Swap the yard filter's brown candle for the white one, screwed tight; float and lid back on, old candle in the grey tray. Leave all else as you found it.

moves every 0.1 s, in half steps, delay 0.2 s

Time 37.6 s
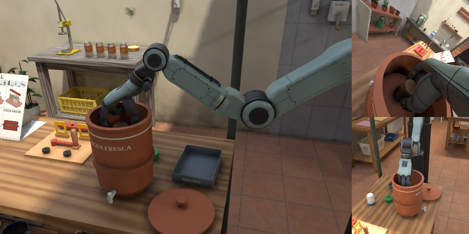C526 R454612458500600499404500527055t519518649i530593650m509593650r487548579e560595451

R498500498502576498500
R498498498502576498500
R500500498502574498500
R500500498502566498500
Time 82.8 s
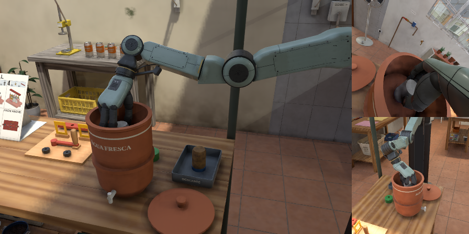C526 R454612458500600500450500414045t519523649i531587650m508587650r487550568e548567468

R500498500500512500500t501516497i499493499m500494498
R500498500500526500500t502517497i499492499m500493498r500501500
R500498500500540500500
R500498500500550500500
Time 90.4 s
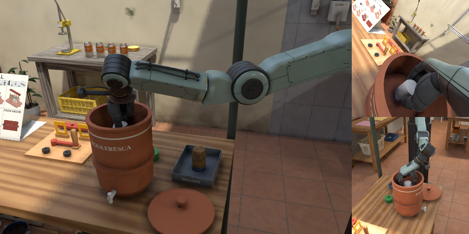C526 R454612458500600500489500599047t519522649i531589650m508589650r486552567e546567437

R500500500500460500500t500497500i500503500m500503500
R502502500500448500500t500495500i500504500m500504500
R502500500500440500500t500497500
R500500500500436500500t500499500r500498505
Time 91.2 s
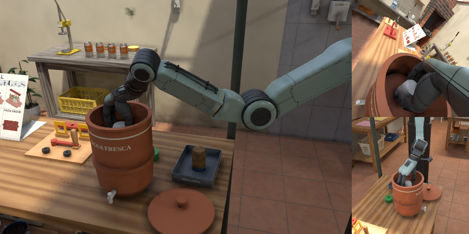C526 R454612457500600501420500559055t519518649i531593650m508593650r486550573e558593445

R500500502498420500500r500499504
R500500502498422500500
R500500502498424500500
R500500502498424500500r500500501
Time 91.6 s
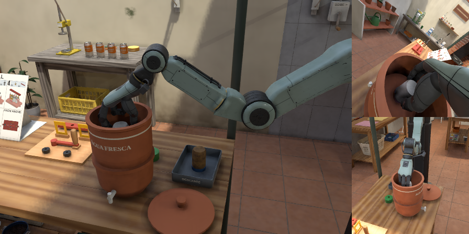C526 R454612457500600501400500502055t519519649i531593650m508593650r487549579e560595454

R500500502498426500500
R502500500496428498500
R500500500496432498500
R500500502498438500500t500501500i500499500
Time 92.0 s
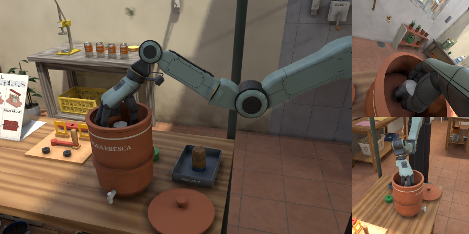C526 R454612457500600501415500447055t519519649i531593650m508593650r487549580e556586463

R502500502498448500500t500505500i500496500m500496500
R500498500498460500500t500506500i500495500m500495500
R500498500498472498500i500495500m500495500
R502498500500482498500t500502500i500499500m499500500
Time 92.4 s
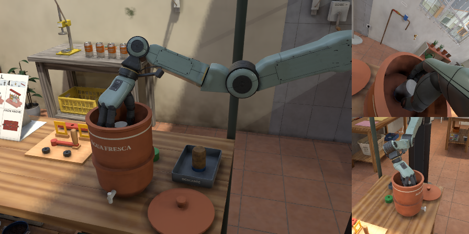C526 R454613458499600500443500418048t519522649i531589650m508590650r487549580e550572468

R500498498500492500500t501514498i499494499m500495499r500500498
Rt502528493i499487497m500488496r500500496
Rt503538489i498482496m500484495
Rt503534490i498484496m499486495r500500496
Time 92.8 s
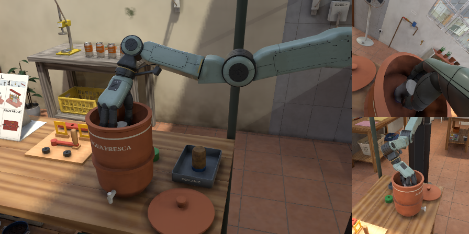C526 R454613458500600500450500413044t520524649i531587650m508587649r487549578e548567468

R500498498t502532491m499486496r500500497
R500498498500506500500t502527493i499486497m499488497r500500497
R498498500500514500500t502524494i499488498m500489497r500501497
R498500500500526500500t501521495i499490498m500491497r500501497
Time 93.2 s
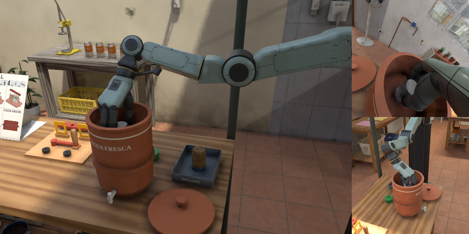C526 R454613458500600500448500414043t520525649i531587650m508587649r487549573e548568468

R500498498500538500500t501518496i499491498m500492498r500501497
R500498498500550500500t501516497i499492499m500494499r500501497
R500500498500560500500
R500500498500568500500m500493498r500501498
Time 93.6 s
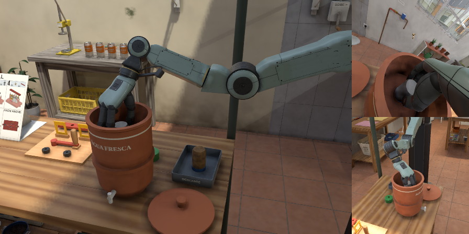C526 R454613458500600500427500432044t519524649i531587650m508587649r487550569e553580466

R500500498502572500500r500501499
R500500498502576500500
R500500498500578500500t502515498i499493499m500494499
R500500498500578500500
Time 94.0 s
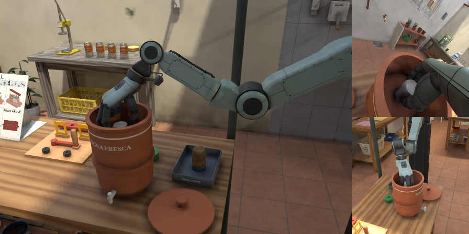C526 R454613458500600500402500480044t519524649i531587650m508587650r486551568e559593459

R500500498502578498500
R500500498502580498500t503514497
R500500498502580500500t503512498i499494499m499495499
R500500498502580498500
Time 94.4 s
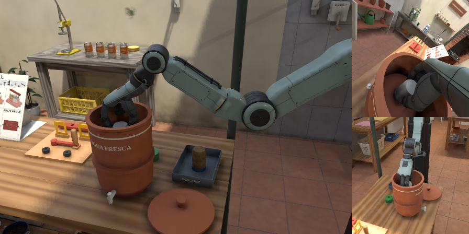C526 R454613458500600499408500539044t519524649i531587650m508587650r486551568e560595449

R500500498502580498500t502512498
R500500498502576498500t502514497i499493498m500494498
R500500498502570498500t502515497i499492498
R500500498502562498500t502516497m500493498
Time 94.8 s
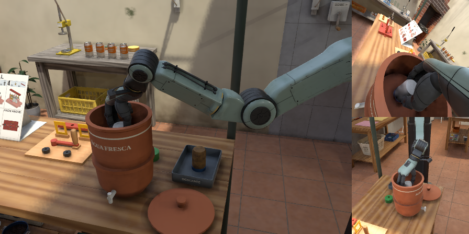C526 R454613458500600499446500584044t519524649i531587650m508587650r486551568e554586441

R500498498500550500500t503520496i499490498m500491498
R500498498500538500500t502516497i499492498m500493498
R500498498500526498500t501504500i500498500m500498500
R500498498500514498500t500499500i500501500m500501500
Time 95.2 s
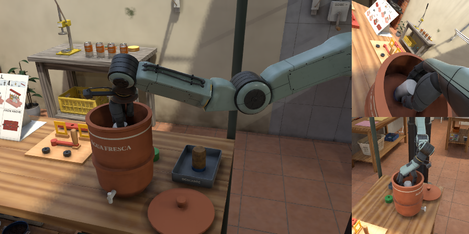C526 R454613458499600500483500598044t519524649i531587650m508587650r486551568e548572437

R500498498500502500500
R500500500500492500500t500499500i500501500m500501500
R500500500500476500500t500499500
R500500500500458500500t500496500i500503500m500503500
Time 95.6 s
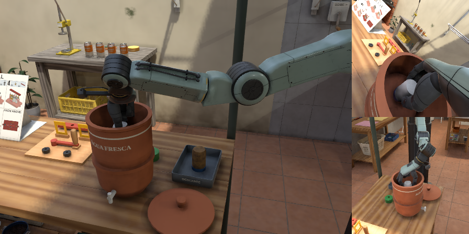C526 R454613457500600500486500599048t519522649i531589650m508590650r486551568e547569437

R500502500500446500500i500504500m500504500
R500500500500442500500
R502500502500438500500i500501500m500501500r500498505
R502502502500432500500r500499506
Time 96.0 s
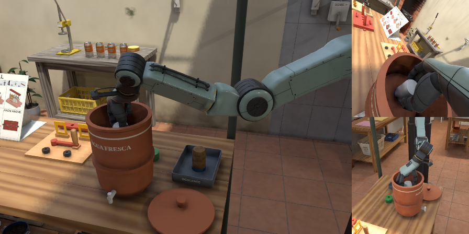C526 R454612457500600500450500586055t519519649i531593650m508593650r486551568e553584440

R500502502498426500500r500499506
R500500502498424502500r500499506
R500500502498422502500r500499505
R500500500498420500500r500499504
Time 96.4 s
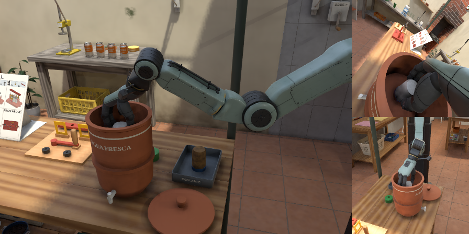C526 R454613457500600501411500546055t519519649i531593650m508594650r487549575e559594447

R500500500498422500500
R500500502498424500500t500501500
R500500502498424500500
R500500502498426500500
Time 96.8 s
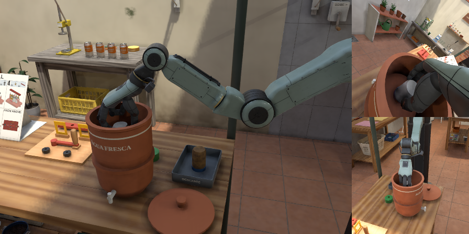C526 R454613457500600501401500487055t519519649i531593650m508593650r487548579e560594457

R500500502498428498500
R500500500498434498500
R500498500496440500500i500499500m500499500
R502500502498448500500t500504500i500496500m500496500
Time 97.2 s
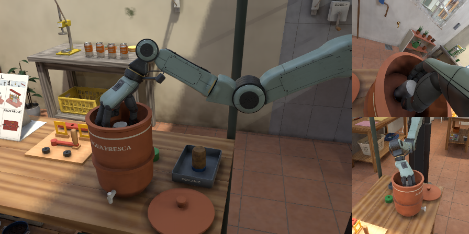C526 R454613457500600501422501437055t519519649i531593650m508593650r487548579e554583464

R500498502498458500500t500505500i500495500m500495500
R500498500498472498500t500505500i500495500m500495500
R500498500500484498500t500502500i499499500m500499500
R500500498500492500500t501514498i499494499m500495498r500500498
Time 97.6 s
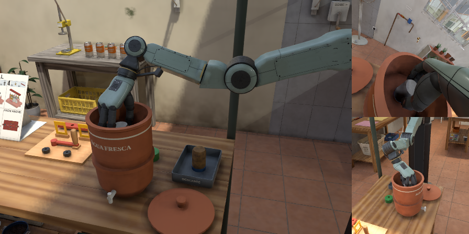C526 R454613458500600500447500415047t520522649i531588650m508589650r487548579e549569468

Rt502528493i499487497m500488496r500500496
Rt503538489i498483496m500484495
R500498498500500500500t502535489i498484496m500486495r500500497
R500498498t502533490i498483496m500485495r500500497
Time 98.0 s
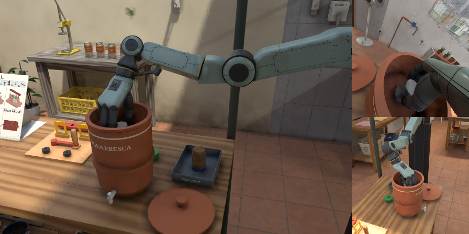C526 R454613458500600500450500414043t520524649i531587650m508587649r487548576e548567468

R500498498500506500500t502530492i499485497m500486496r500500497
R500498498500514500500t501526494i499487498m500488497r500501497
R500500498500526500500t501523495i499489498m499490498r500501497
R500500498500538500500t501519496i499491498m499492498r500501497
